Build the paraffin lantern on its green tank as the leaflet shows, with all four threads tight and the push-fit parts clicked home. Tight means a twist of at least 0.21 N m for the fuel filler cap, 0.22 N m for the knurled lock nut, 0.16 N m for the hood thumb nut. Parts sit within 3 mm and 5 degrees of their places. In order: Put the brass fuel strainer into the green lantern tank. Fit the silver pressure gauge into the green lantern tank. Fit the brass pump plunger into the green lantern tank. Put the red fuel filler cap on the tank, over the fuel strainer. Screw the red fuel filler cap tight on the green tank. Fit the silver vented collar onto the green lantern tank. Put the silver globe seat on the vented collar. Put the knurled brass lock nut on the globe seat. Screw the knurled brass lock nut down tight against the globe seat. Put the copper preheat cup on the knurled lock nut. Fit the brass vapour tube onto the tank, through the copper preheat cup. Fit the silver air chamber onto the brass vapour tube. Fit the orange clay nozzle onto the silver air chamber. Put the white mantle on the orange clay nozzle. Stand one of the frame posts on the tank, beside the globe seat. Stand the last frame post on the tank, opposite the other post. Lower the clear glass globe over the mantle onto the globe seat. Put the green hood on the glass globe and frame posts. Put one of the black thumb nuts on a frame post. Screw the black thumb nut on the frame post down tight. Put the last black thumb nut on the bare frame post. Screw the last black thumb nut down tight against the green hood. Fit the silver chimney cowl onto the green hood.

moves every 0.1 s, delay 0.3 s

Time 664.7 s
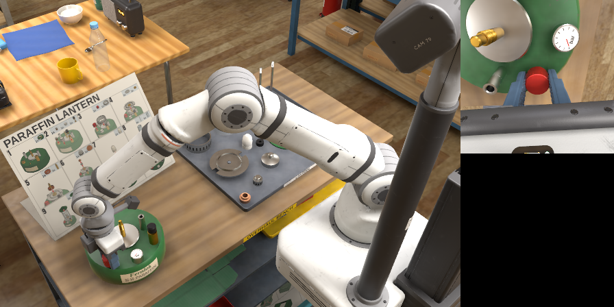C544 R430746416500600500552500415031e504632425

R499500500501554500500
R499500500501553500500
R499500500501545500500
R499500501501536500500
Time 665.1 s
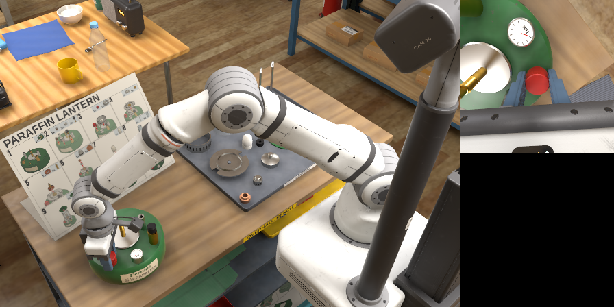C544 R430746416500600500467500406031e504632425

R499500501501531500500
R499500501501529499500
R500500500500496500500
hold
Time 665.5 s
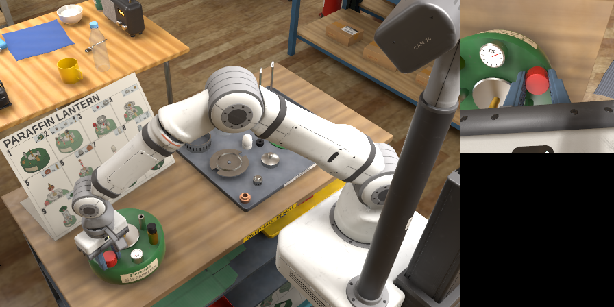C544 R430746416500600500425500434031e504632425

hold
hold
hold
R501500499500507500500
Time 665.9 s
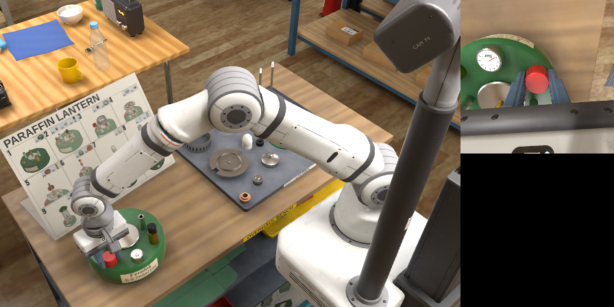C544 R430746417500600500423500436031e504632426

R501500499500513500500
R501500499500511500500
hold
hold
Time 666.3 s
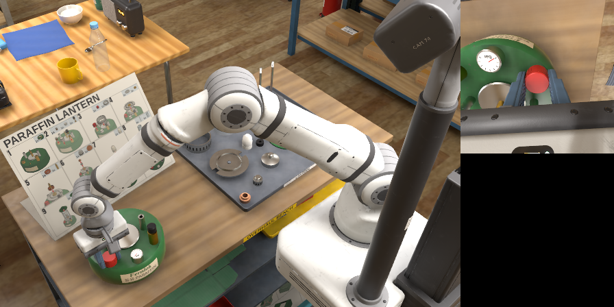C544 R430746417500600500417500444031e504632426

R501500499500501500510
R501500499500501500509
hold
hold
hold
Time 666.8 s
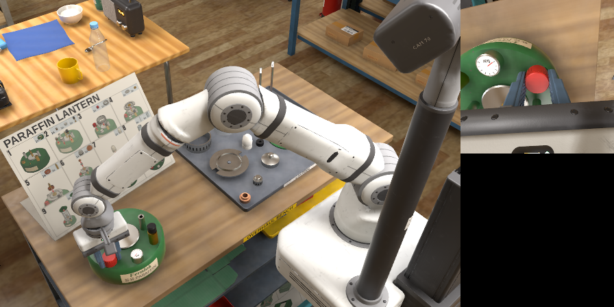C544 R430746417500600500416500446031e504632426

hold
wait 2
R500489500
R500477500
R501465501
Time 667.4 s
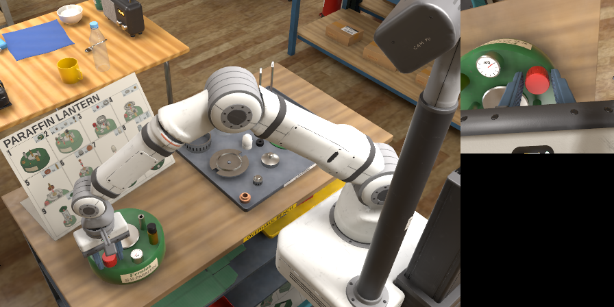C544 R430746416500600500416500446040e504632425

R502458505
R506456516
R511461528500499500540
R515476538500493500540
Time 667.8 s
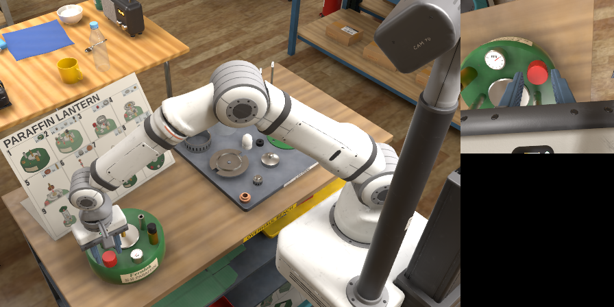C544 R430736417500600500416500446040e509626426

R516492544500487500540
R518504548500486499540
R519509550500488499540
R520511551500489500540
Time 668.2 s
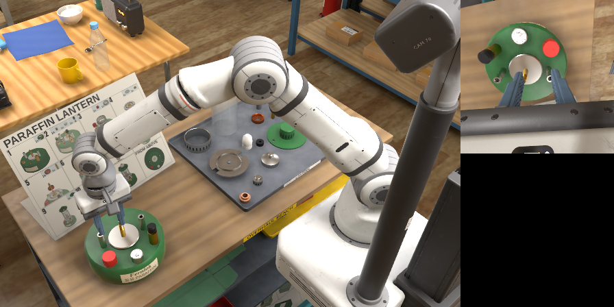C544 R435722429499600500420499441045e517617434

R520512552500489500532
R520512552500489500500
R520512552501489500500
R520512552501489500500
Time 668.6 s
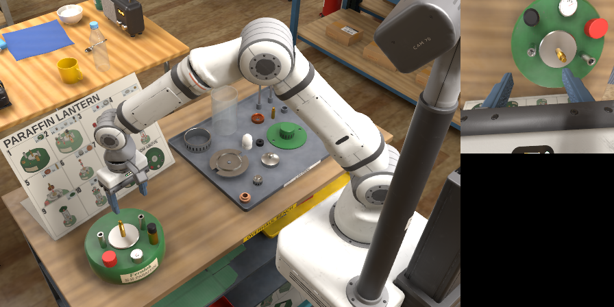C544 R443726450500600499431499427081e520615444

R520512552500490500500
R520512552500490500500
R520512552501489500500
R520511551501489500500
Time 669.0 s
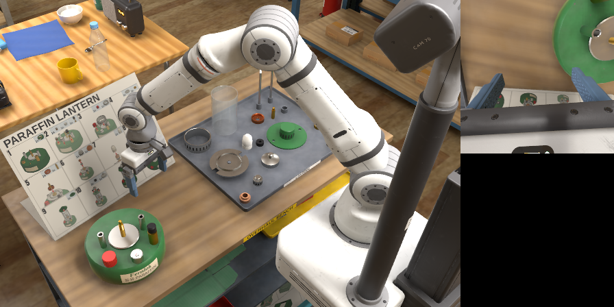C544 R453732475500600499446499416099e522615454

R520511551500490500500
R519511552500490500500
R519512552501489500500
R520512552501489500500
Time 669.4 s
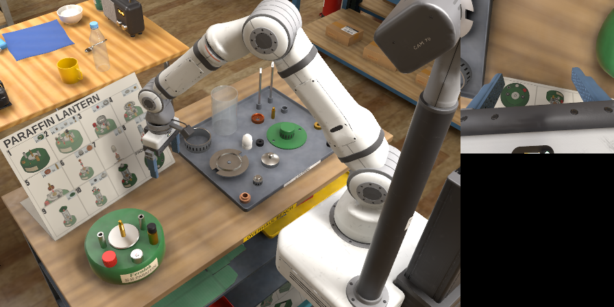C544 R460736494500600499458499409099e524617465

R520512552500489500500
R520512552500490500500
R519512550501490500500
R516511542501491500500
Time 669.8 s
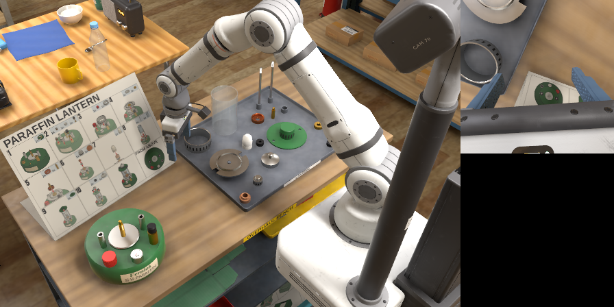C544 R470742519500600499474499403099e526622478

R513510533501493500500
R507511519501496500500
R503513508
R501509502500500500500
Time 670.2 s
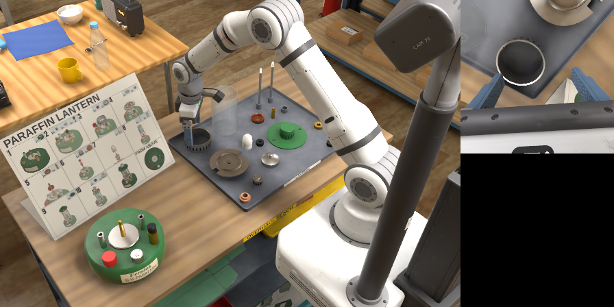C544 R476746535500600499486499401099e528628488

hold
hold
hold
hold
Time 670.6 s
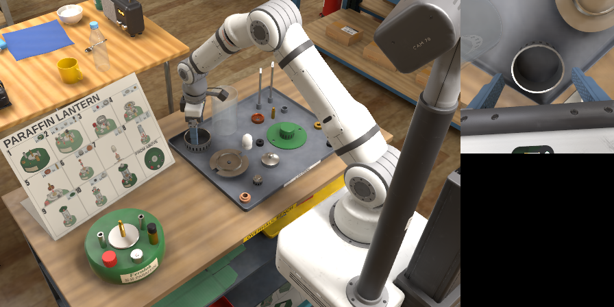C544 R478751539500600500488500401099e528630490

hold
R499508499
R499516498
R499518498
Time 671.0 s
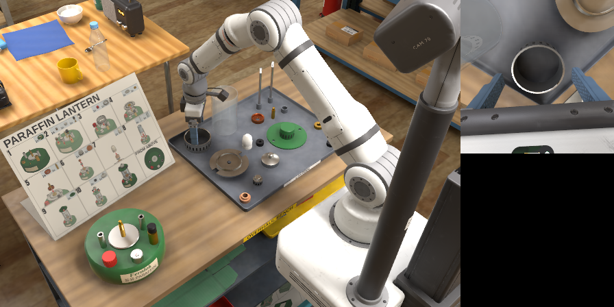C544 R478751539500600500488500401099e528630490

R500513499
R501507500
hold
R500500500
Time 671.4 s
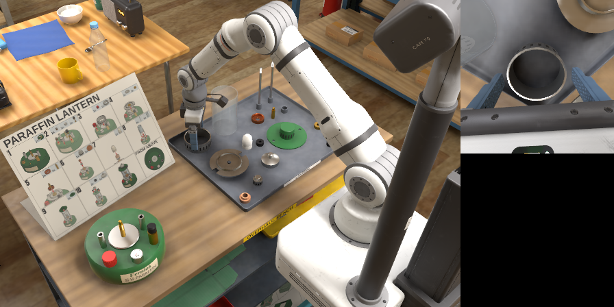C544 R477757538500600500488500401099e526634492

R500499500500500500460
R500499500500500500460
R500500500500500500460
R500500500500500500460
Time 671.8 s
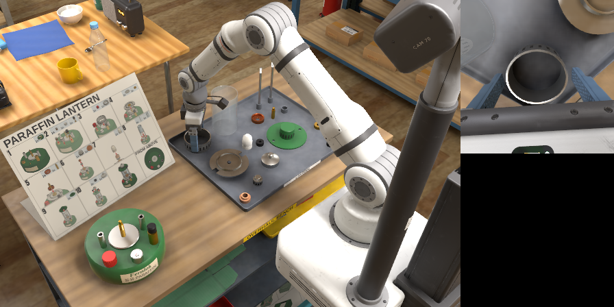C544 R477758538500600500488500401099e525634492

R500500500500500500490
R500500500500500500490
R500500500500500500490
hold
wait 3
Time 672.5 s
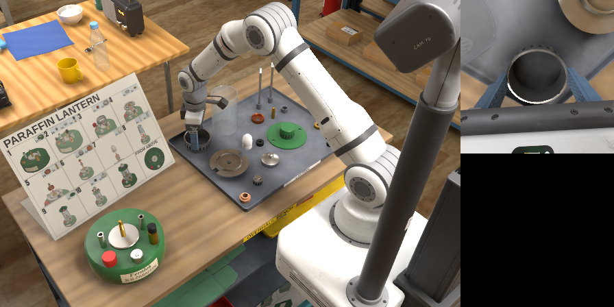C544 R477757539500600500488500401085e525634492

R500490499
R499480496
R495472486500499500500
R491472475500498500500
R485476463500498500500
R483481455500498500500
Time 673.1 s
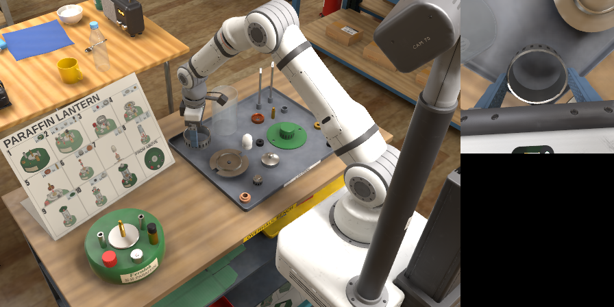C544 R476751536500600500489500401085e527630489

R482483451500497500500
R481484451500497500500
R481484452500497500500
R481484452499497500500
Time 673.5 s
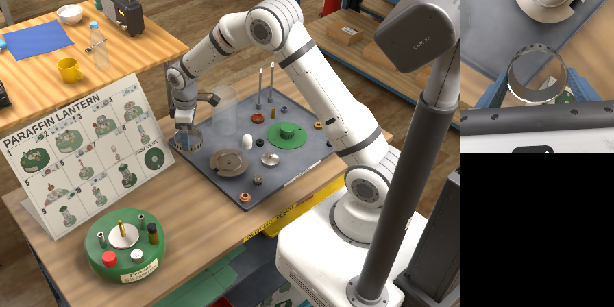C544 R470742519500600500492500400085e526622477

R481484451499496500500
R481484451
R482484452500497500500
R482483452500497500500
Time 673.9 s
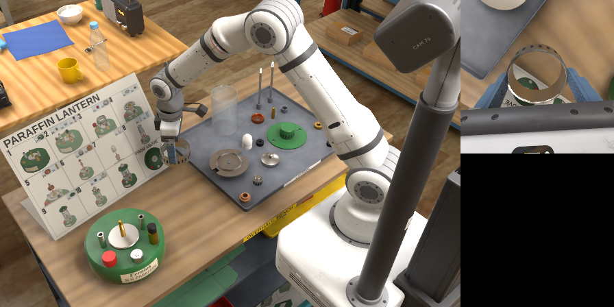C544 R461735498500600500497500400085e525617466

R481484452500497500500
R481484451499497500500
R481484452499497500500
R481484452499497500500
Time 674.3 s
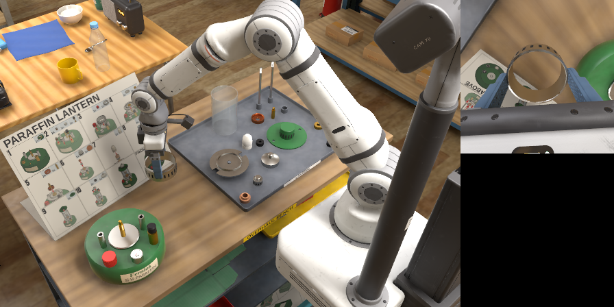C544 R453729478500600501501501400085e524614455

R481484452500497500500
R481484451500497500500
R481484451500497500500
R482486453499497500500
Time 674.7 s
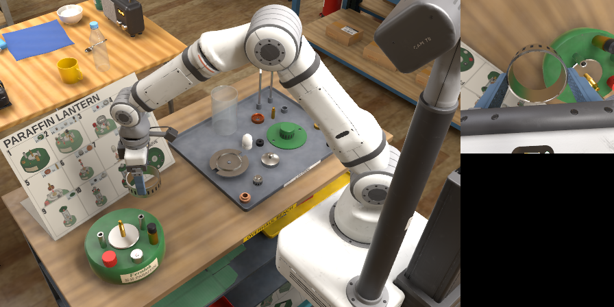C544 R444721455500600500506500400085e523613445

R485495461499497500500
R488505471
R493512484500499501500
R498514494
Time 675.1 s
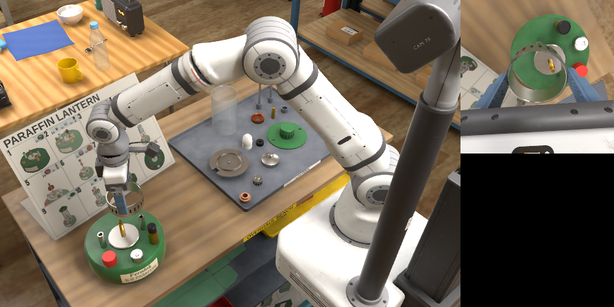C544 R437718437501600500510500401085e520615437

R500509499
hold
R500500500
hold
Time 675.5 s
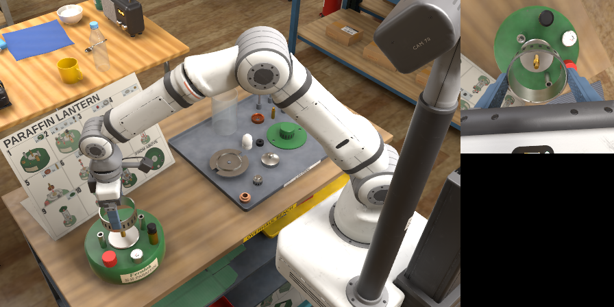C544 R436722434500600500511500401085e517617435

hold
R499501501
R498505501
R499512501
R500520500
R500527500
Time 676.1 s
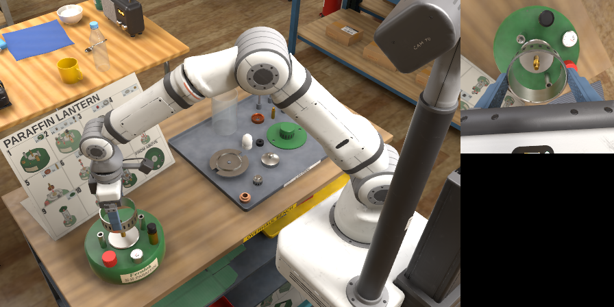C544 R436723434500600500511500401085e516618435

R500530500
R500525500
R501517500
R501508500
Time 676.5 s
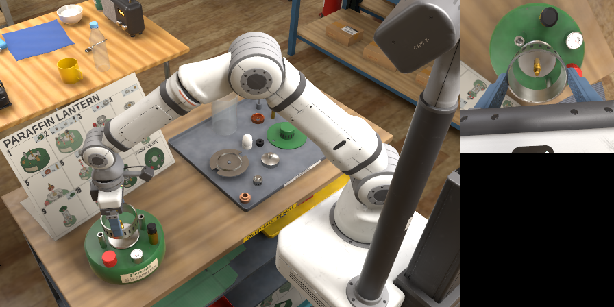C544 R435732435500600500511500401085e512622435

hold
hold
hold
R500501500
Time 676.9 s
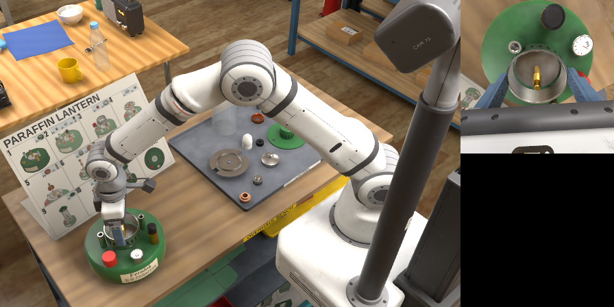C544 R436738435500600500511500401085e510624435

R500504501
R500505501
R500505500
R501505500
R501505500
R500503500
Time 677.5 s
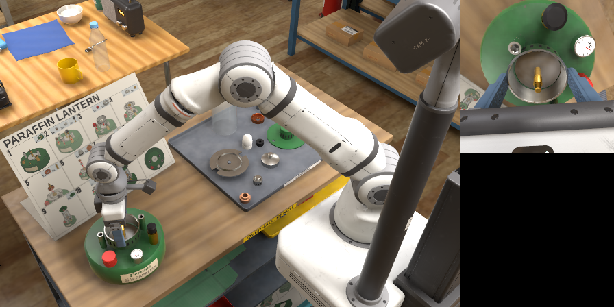C544 R435740435500600500511500401085e510625435

hold
hold
R500500500500500500500
hold
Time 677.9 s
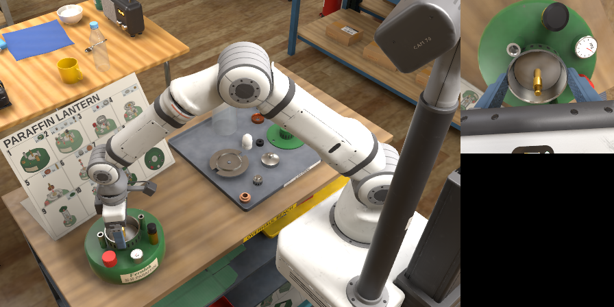C544 R436741435500600500511500401085e509625435

hold
hold
R500500500500500500510
R500500500500500500509
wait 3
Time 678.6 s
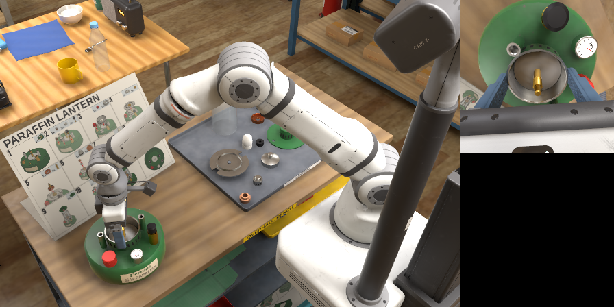C544 R435741435500600500511500401093e509625435

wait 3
R500491500
R501481501
R504470504
R509466510500499499497
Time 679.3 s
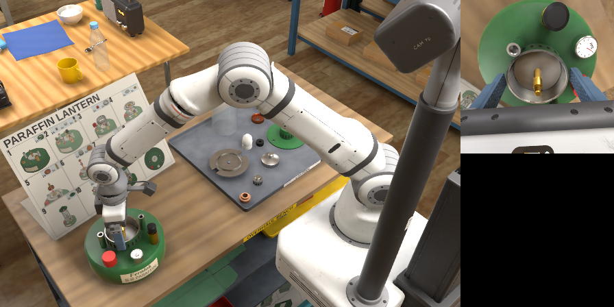C544 R435740435500600500511500401094e510625435

R517471520500497499500
R525481530500494500500
R531495537500492500500
R533505539500491500500
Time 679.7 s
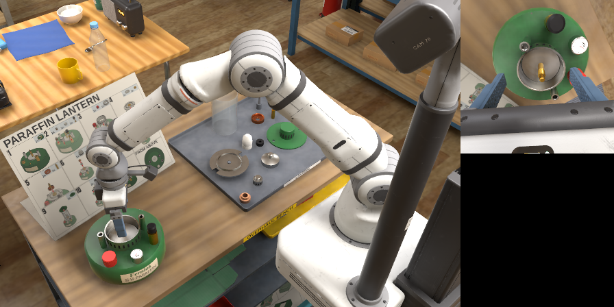C544 R441727441500600500514500401091e517618437

R533511539500491500500
R533512540501491500500
R534512540501492499500
R534511539500492499500
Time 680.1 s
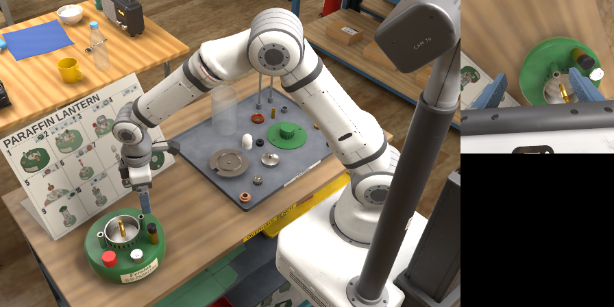C544 R452728455500600499525499403091e525612444

R533511539500492500500
R533512540500492500500
R533512540501492500500
R533511539501492500500
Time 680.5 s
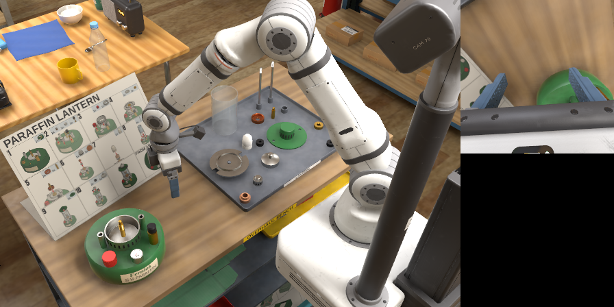C544 R467733472500600499536499407091e530609452

R534511539500492500500
R534512539500492500500
R533512540500492499500
R533511539501492499500
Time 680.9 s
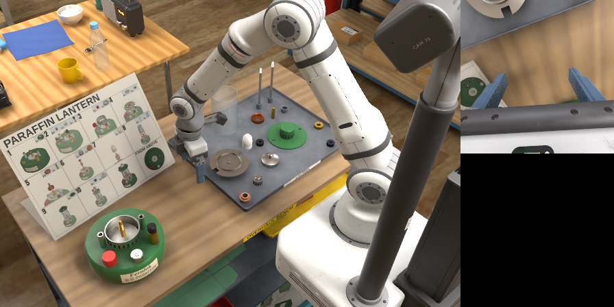C544 R481738488500600499547500412091e535609461

R533512539501491500500
R531513537500491500500
R524517529500494500500
R516521519
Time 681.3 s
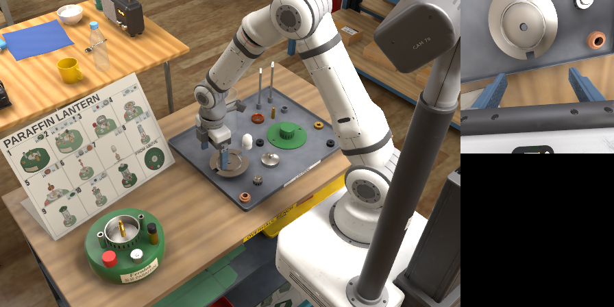C544 R497744507500600500559500419091e539610471

R508520509
R503516503
R500509500
hold
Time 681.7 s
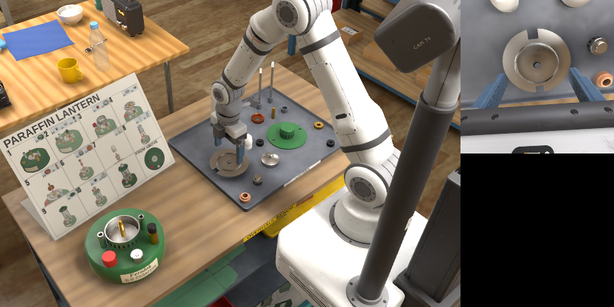C544 R502751514500600499562499422091e539614479

hold
hold
R500506499
R499512499
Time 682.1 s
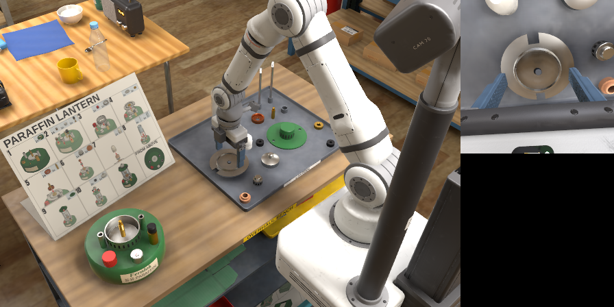C544 R502753514500600500562500422091e538615480

R499513499
R499510500
hold
hold
